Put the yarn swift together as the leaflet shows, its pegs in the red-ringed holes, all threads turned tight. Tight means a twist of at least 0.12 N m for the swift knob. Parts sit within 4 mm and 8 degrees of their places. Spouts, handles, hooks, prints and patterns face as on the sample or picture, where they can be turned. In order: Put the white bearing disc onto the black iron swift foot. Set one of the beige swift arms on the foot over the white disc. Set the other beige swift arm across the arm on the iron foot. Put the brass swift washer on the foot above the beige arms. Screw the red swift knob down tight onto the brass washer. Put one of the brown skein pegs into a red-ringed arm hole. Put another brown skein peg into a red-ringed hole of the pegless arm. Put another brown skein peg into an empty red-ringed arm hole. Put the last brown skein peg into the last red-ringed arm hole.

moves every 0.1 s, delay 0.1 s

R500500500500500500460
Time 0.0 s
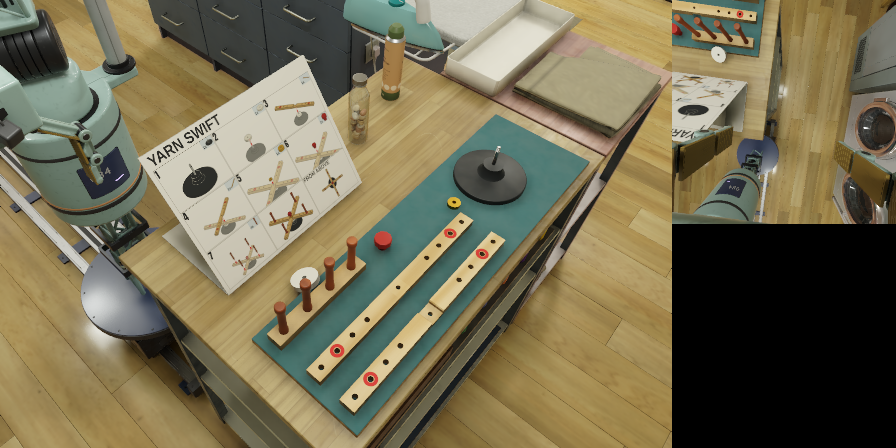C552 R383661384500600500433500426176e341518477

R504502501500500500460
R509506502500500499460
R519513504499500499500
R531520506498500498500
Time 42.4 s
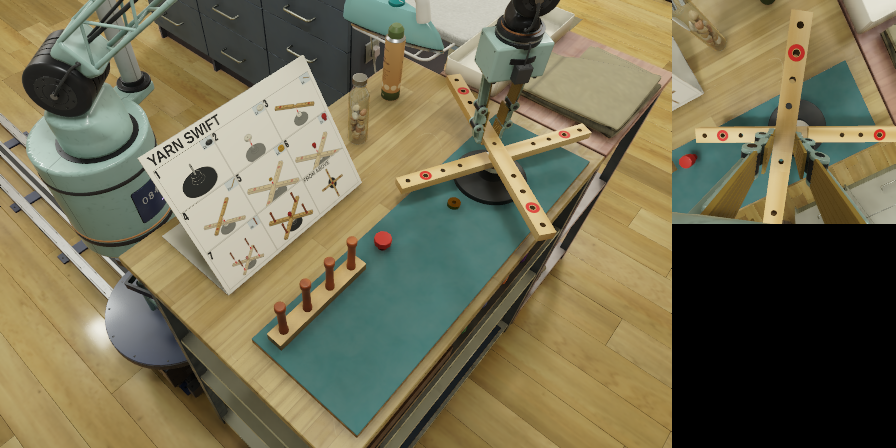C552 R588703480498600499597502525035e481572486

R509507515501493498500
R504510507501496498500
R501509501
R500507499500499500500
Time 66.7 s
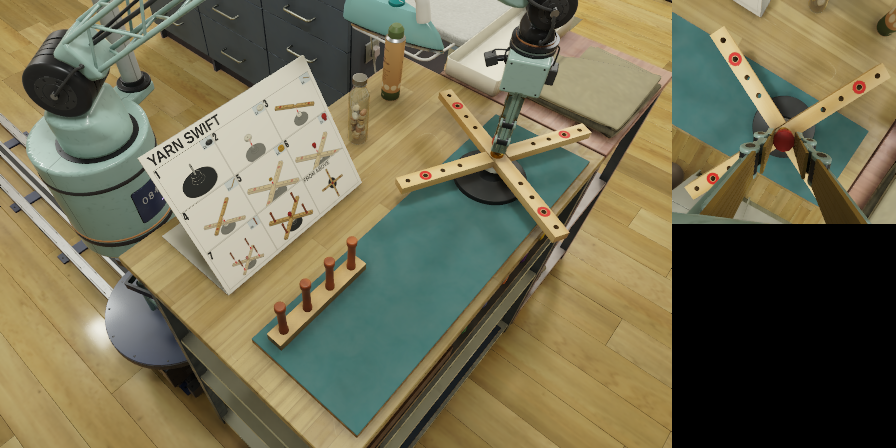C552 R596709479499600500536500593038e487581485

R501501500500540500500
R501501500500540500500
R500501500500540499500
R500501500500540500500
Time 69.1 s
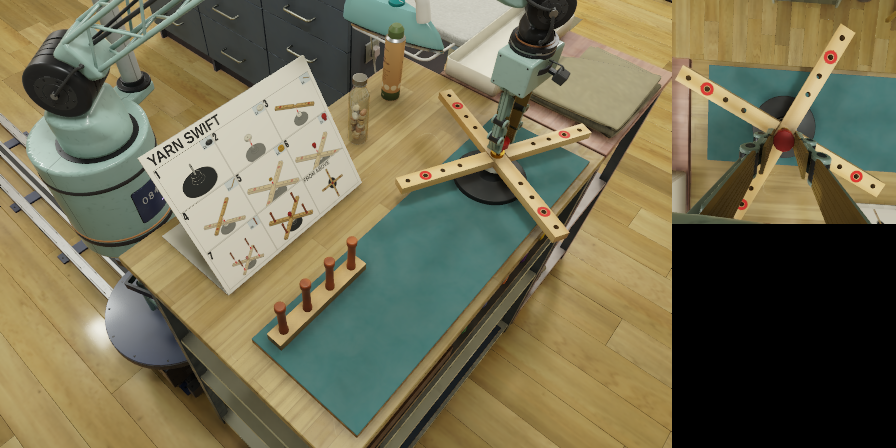C552 R596710479500600500423500436038e487581485

R499501501501539500500
R500501501501539500500
R500501501501540500500
R500501501500540500500
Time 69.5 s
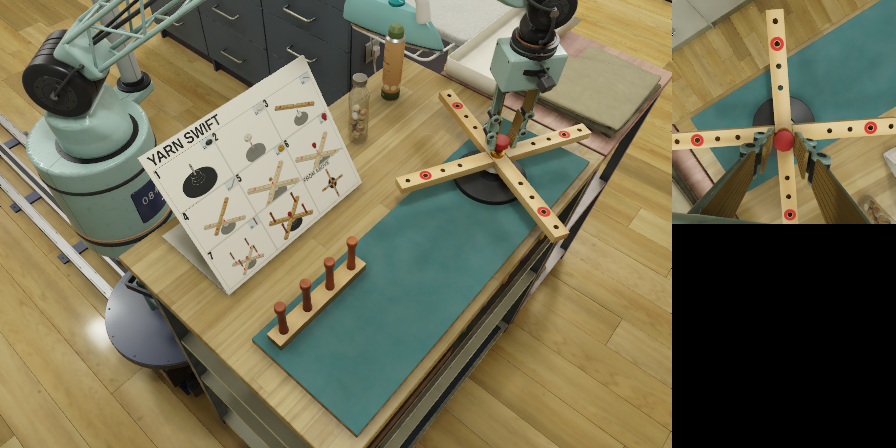C552 R596710479500600500400500492038e487581485

R500501501500539500500
R500501501501540500500
R500501501501540500500
R500501501500539500500
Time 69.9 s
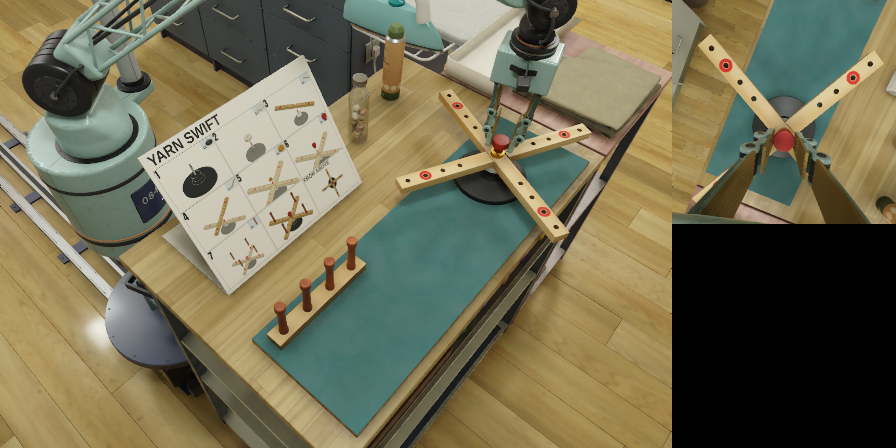C552 R596710479500600500414500551038e487581485

R500501501500539500500
R500501501500540500500
R500501501500540500500
R501501501500535499500
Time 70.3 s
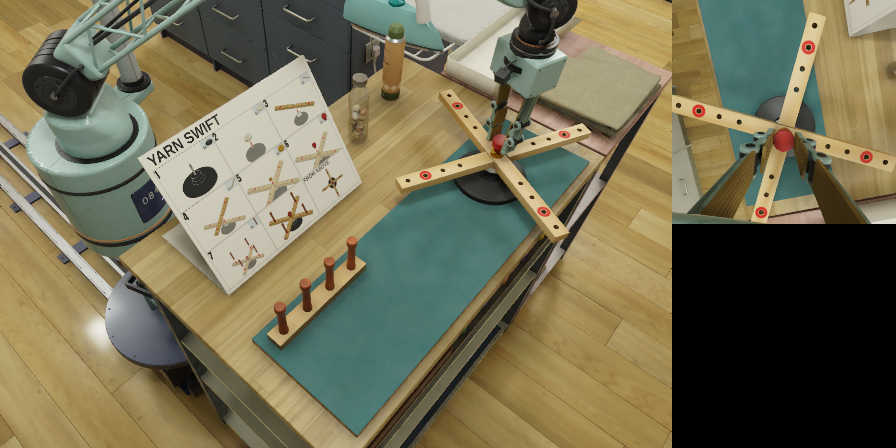C552 R596710479500600500459500591038e487581485

R501501500500519500500
hold
R501501500500500499500
hold
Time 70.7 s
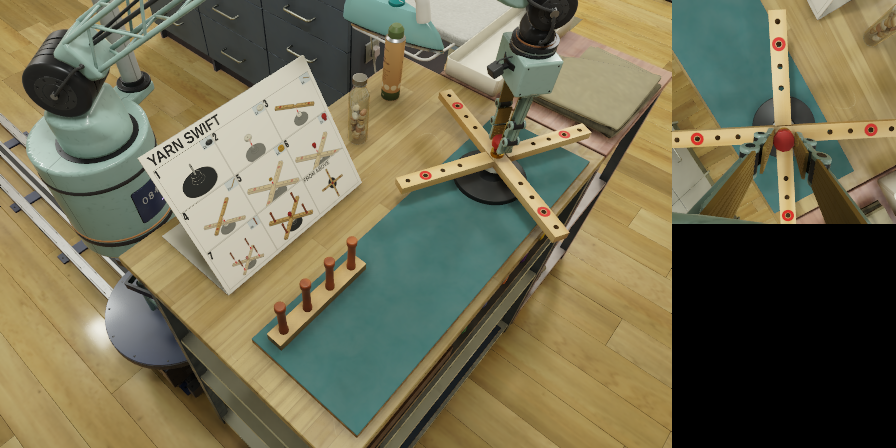C552 R596710479499600500482500598038e487581485

hold
R501501501500500500510
R501500500500497500509
R501500500500483500500
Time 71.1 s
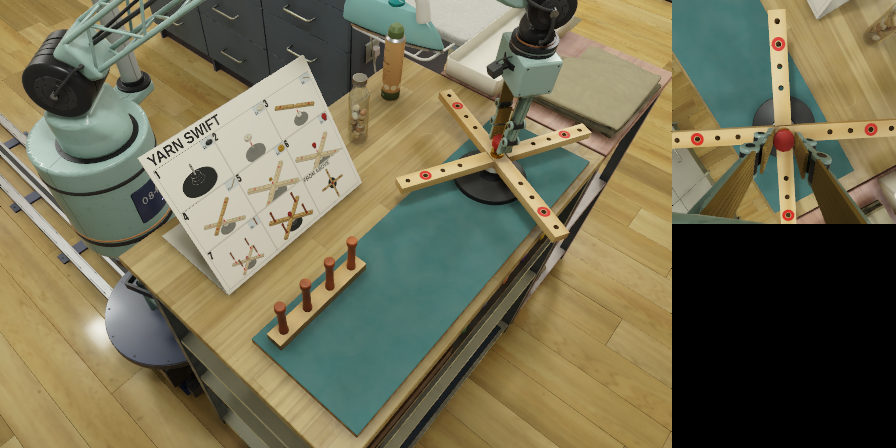C552 R596710479499600500482500598038e487581485

R501500500500467500500
R501500500500460500500
R501500500500459499500
R500500500500459500500
